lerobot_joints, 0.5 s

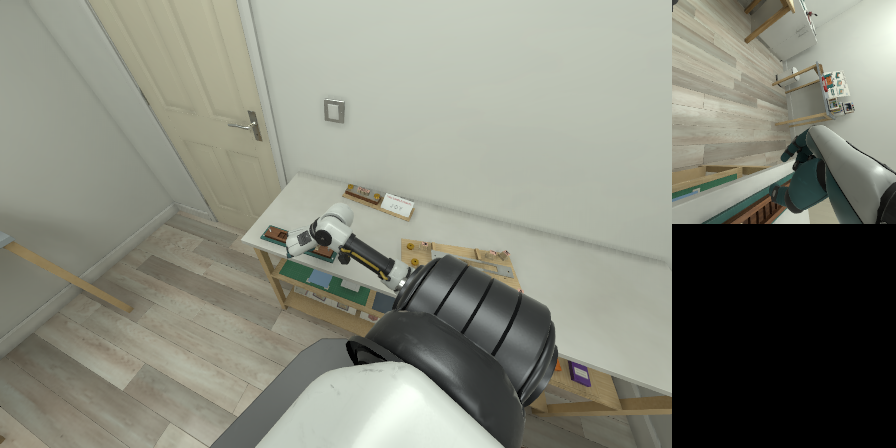R joints -6 32 119 52 -68 -63, 424 -279 102, 41 -15 -90, 35 94 0, 21, tips 15 22 124, 15 72 126, 6 44 74, -10 40 66, -21 39 60. Torso joints 420. Base. Head -46 48. Camera 47 -62 720, 46 -47 -75, -72 -70 0
{"j1.pos": -5.9, "j2.pos": 32.3, "j3.pos": 119.1, "j4.pos": 51.5, "j5.pos": -67.9, "j6.pos": -63.0, "grip.pos": 22, "thumb_x.pos": 14.6, "thumb_y.pos": 22.0, "thumb_z.pos": 124.5, "index_x.pos": 15.2, "index_y.pos": 71.7, "index_z.pos": 125.5, "middle_x.pos": 6.2, "middle_y.pos": 43.7, "middle_z.pos": 74.3, "ring_x.pos": -9.9, "ring_y.pos": 39.9, "ring_z.pos": 65.7, "little_x.pos": -21.1, "little_y.pos": 39.0, "little_z.pos": 59.6, "t1.pos": 420.0, "forward.pos": 0.0, "left.pos": 0.0, "turn_left.pos": 0.0, "pan.pos": -45.8, "tilt.pos": 48.4}

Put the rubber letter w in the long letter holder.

{"j1.pos": -22.3, "j2.pos": 37.9, "j3.pos": 125.0, "j4.pos": 11.0, "j5.pos": -59.1, "j6.pos": -0.6, "grip.pos": 22, "thumb_x.pos": 14.7, "thumb_y.pos": 21.9, "thumb_z.pos": 124.5, "index_x.pos": 15.0, "index_y.pos": 71.9, "index_z.pos": 125.5, "middle_x.pos": 6.0, "middle_y.pos": 43.1, "middle_z.pos": 74.0, "ring_x.pos": -9.9, "ring_y.pos": 39.9, "ring_z.pos": 65.7, "little_x.pos": -20.8, "little_y.pos": 39.0, "little_z.pos": 59.6, "t1.pos": 420.0, "forward.pos": 0.1, "left.pos": 0.0, "turn_left.pos": 0.0, "pan.pos": -45.6, "tilt.pos": 48.4}
